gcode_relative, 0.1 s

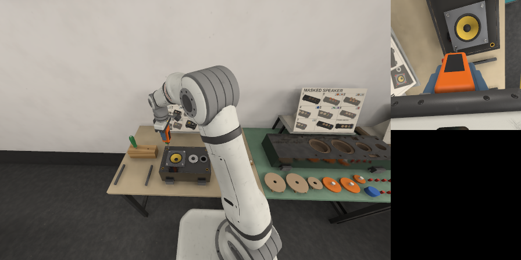R 502 336 285, 1 1 -100, -99 14 -1, 42. Base. Head 2 44. Camera 4 152 816, 72 3 -70, 4 -100 0

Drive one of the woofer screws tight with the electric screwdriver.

G91 G1 X0.0 Y0.0 Z-0.6 A0.0 B0.0 C0.0 S31.8
